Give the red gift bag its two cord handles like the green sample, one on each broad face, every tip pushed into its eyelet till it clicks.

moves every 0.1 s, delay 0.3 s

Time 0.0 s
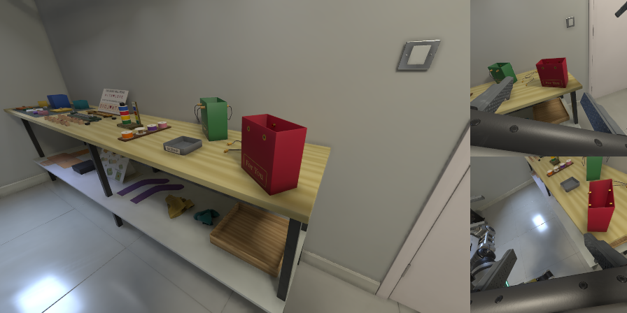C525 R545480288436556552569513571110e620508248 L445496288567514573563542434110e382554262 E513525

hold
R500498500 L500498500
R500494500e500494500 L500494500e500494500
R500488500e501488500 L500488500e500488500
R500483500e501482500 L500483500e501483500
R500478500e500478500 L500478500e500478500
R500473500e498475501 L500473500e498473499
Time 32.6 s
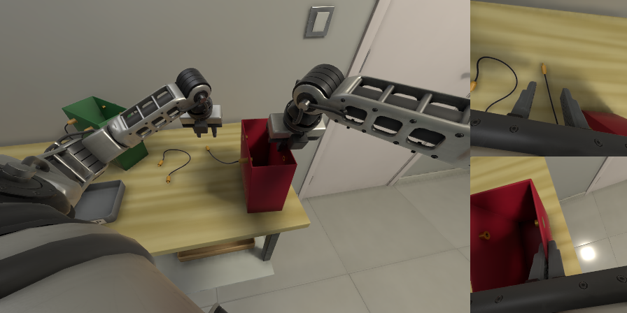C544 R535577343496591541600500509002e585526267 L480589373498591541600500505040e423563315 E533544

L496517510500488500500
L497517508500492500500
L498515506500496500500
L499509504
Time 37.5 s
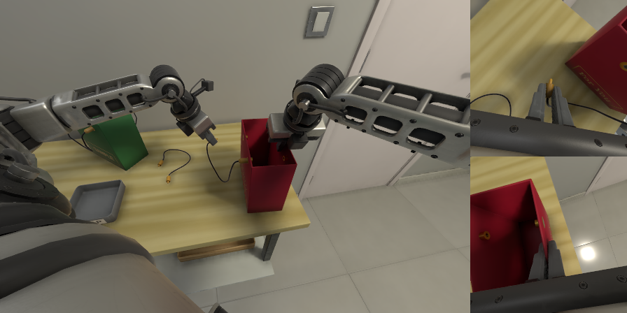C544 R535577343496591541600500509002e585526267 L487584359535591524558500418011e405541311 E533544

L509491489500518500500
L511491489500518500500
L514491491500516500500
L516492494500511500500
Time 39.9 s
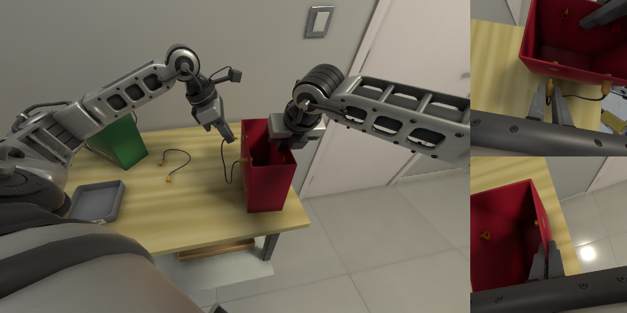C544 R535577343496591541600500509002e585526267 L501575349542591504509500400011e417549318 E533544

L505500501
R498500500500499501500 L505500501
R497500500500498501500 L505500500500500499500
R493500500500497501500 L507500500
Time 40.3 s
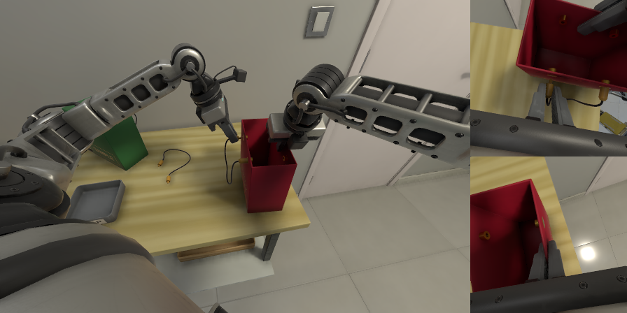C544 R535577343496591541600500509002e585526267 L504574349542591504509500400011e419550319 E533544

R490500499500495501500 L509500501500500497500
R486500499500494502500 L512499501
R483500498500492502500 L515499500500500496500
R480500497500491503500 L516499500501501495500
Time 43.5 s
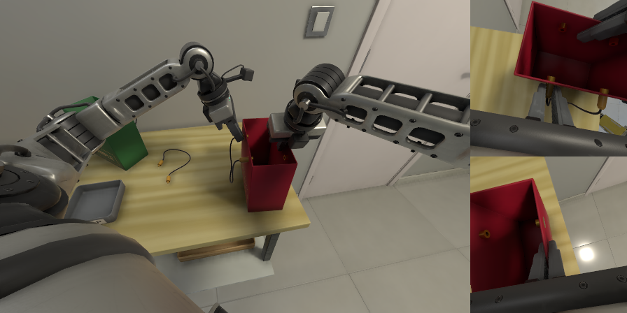C544 R535577343496591541599500510003e585526267 L507574350542591504510500400011e423552321 E533544

R504500501 L498500500
R503500501500501500500 L499500500
R502500501 L499500500500500500500
hold
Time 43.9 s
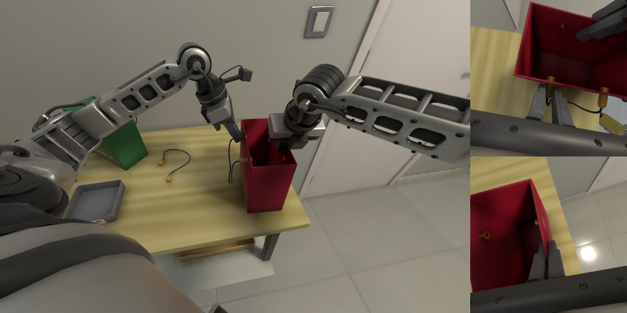C544 R534577343496591541600501510003e585526267 L506574350542591504509501400011e422551321 E533544

hold
hold
R502501501500501499540 L499500500500500501539
R502501501500501499540
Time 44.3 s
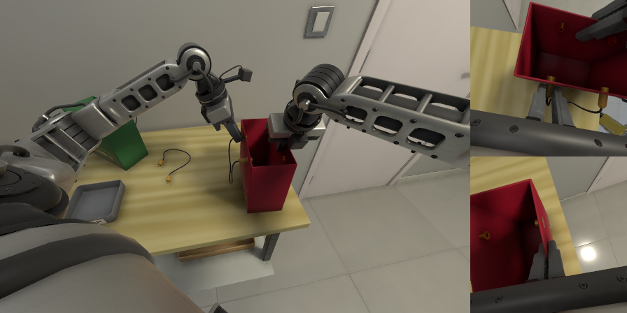C544 R534577343496591541600501510003e585526267 L506574350542591504509500400011e422551321 E533544

R502501500500501500540
R500500500500500500514
R500499500500500500500
hold
R500500500
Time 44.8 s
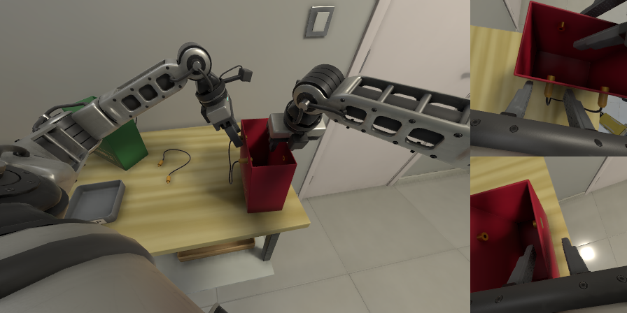C544 R535578343496591541600500509045e585526267 L506574350541591504509501400050e422551321 E533544

hold
R500494500 L496498500
R500481500 L489493499
R500468499 L480485498
R501460499 L474477497
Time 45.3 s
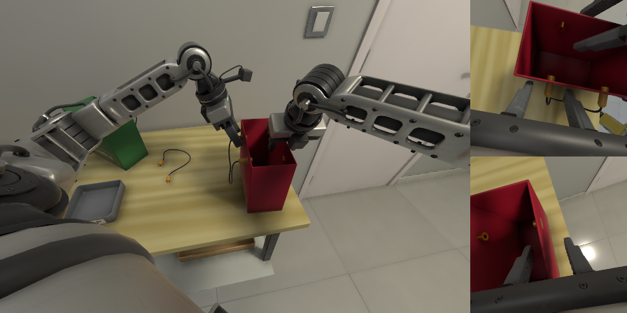C544 R535577343496591541600500509049e585526267 L506574350541591504509501400050e422551321 E533544

R506461500 L471472497
R513470501 L471470497499500500500
R522479502 L474472498
R528485503 L479475499
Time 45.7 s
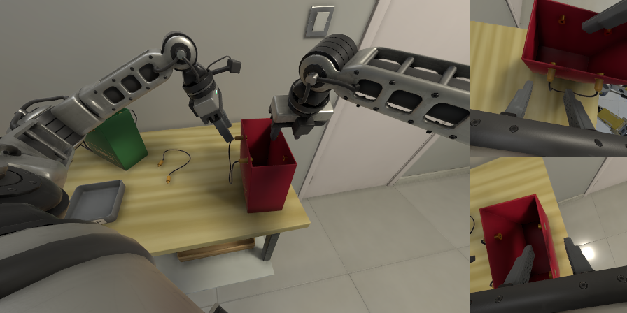C544 R535565343496591541600500509049e585520267 L498568349541591504509501400050e416546318 E533544

R527489503 L484481499
R521492502 L488486499
R513495501 L492492499
hold
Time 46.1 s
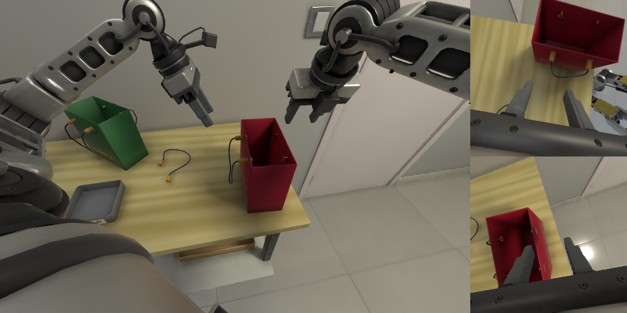C544 R544555344496591541600500509049e589515264 L487556348541591504509500400050e408538314 E533544

hold
R500501500
hold
hold
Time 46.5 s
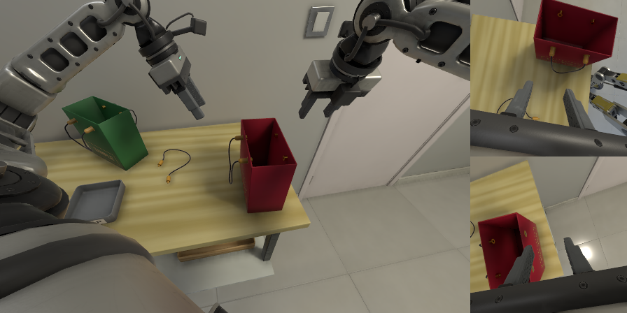C544 R550552344496591541600500509049e591515263 L484552348541591504509500400050e406535313 E533544

B500500501
B500500509
B500500524
B500500541
R498500501 L498500500 B500500554
B500500563
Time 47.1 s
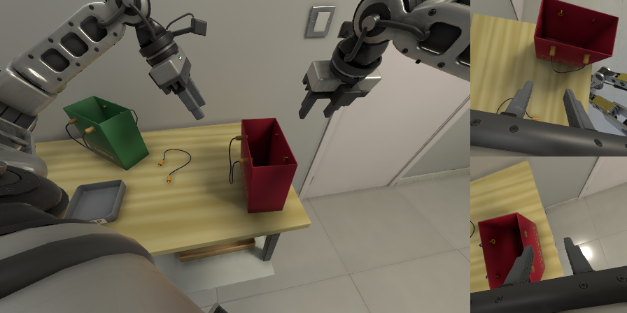C544 R550553344496591541600500509049e591515263 L484552348541591504509500400050e405535312 E533544

B500500567
B500500567
L500500500500499500500 B500500561
B500500551
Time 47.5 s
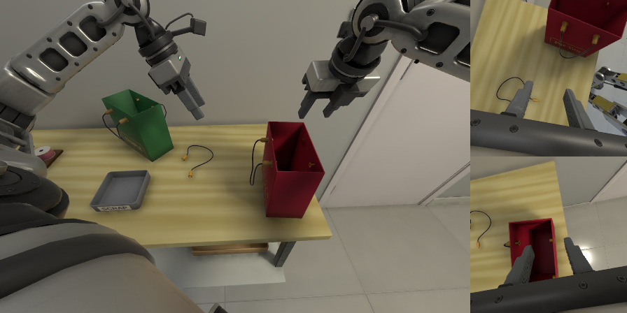C544 R550553345496591541600500509049e591515263 L483552348541591504509500400050e406535312 E533544

L500500500500500500500 B500500536
L501500500 B500500520
hold
R502500499 L502500500
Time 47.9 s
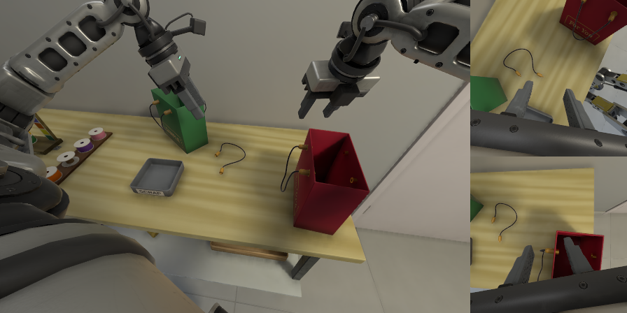C544 R550553345497591541600500509049e591515263 L483552348542591504510500400050e406535312 E533544

hold
hold
hold
R502502494500503500495 L502508501500504500495
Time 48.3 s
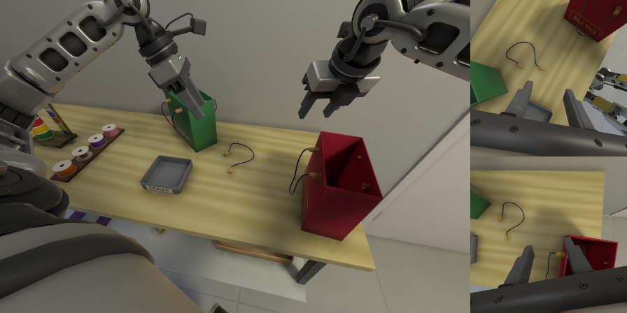C544 R550553344497591541600500509049e591515263 L484552348542591504509500400050e406535313 E533544

R503504488500507500500 L505515502500508501500
R505506483500511500500 L506518503500513501500
R505507481500513500500 L505517503500517501500
R505507480500515500500 L504516502500519501500
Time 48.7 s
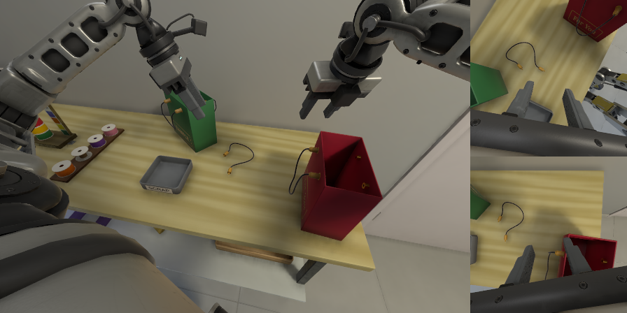C544 R550553343497591541600500507045e592515262 L484553348542591503507500400045e406536313 E533544

R505507480500515500500 L504515502500518501500
R505507483500513500500 L505515502500518501500
R504506486499510500500 L505514503501518501500
R503504489499507500500 L504515503501519501500
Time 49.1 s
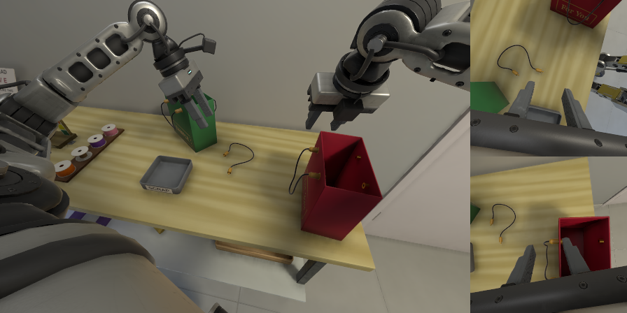C544 R552556335505591541599500488044e596514259 L486560349540591493484500401045e410541316 E533544

R502503491500504500500 L504515502501519501500
R501502494500502500500 L505515502501518501500e512503507
L505514502501518501500e511500507
L504515503501518501500e511500507
